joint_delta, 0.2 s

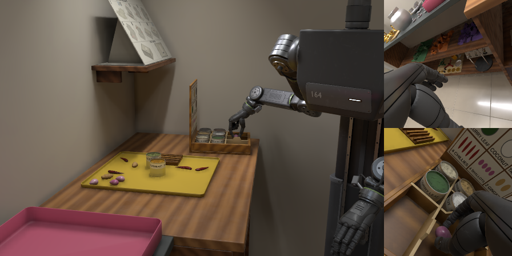R joints -52 4 92 84 80 -65 -52, -135 -612 61, 0 0 -100, 67 -74 0, 8, tips 13 24 104, 13 53 105, 6 38 54, -8 35 49, -18 34 44. L joints -7 53 -58 135 -16 -67 68, 266 150 4, 0 0 -100, -98 18 0, 81, tips 13 10 103, 18 -89 104, 3 -90 105, -11 -90 102, -24 -88 86. Torso joints 832. Base. Camera 1141 583 521, -63 -74 -24, -76 65 0

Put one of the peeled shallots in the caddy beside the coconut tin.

R520506487464494520469492t501507498i501494498m500500500r500500500l500500500 B500500500
